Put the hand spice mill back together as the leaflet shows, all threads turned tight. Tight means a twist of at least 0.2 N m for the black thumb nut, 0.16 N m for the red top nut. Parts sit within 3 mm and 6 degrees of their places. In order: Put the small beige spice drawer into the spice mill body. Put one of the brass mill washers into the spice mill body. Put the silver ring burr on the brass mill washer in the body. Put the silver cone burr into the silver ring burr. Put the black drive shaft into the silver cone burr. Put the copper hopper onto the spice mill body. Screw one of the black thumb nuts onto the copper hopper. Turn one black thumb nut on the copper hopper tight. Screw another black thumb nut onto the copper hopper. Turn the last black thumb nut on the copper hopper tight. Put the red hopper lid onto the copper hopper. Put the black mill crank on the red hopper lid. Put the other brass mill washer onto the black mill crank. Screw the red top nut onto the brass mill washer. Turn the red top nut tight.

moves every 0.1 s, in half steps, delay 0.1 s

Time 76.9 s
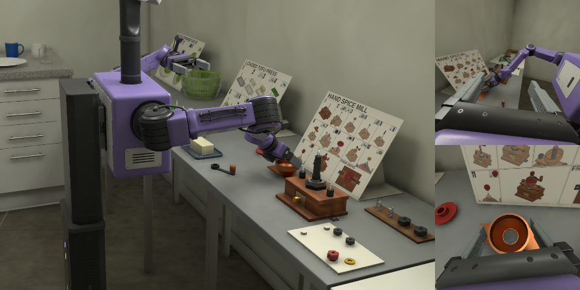C518 R568678750558564549565500424094e532605648 L483604791562507422422507438094e376632806

hold
hold
R501500498500500500460
R501500498500500500460
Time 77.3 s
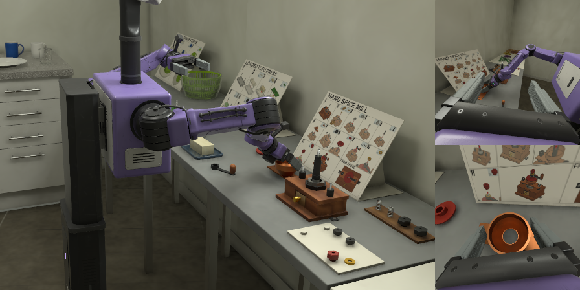C518 R568679750558564549565500424094e532605648 L483604791562507422422507438094e376632806

R501500498500500500460
R500500500500500500490
R500500500500500500490
R500500500500500500490
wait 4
R500488500
R501472498
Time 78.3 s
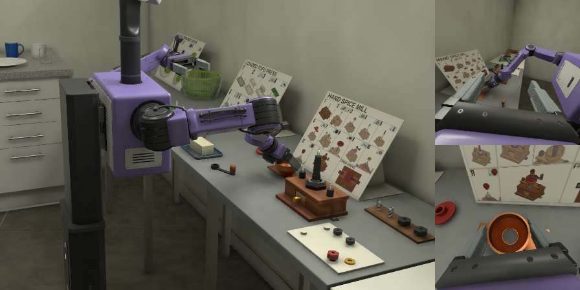C518 R568679750558564549565500424085e532605648 L483604791562507422422507438094e376632806

R504442493
R509414482
R521394464
R536384444
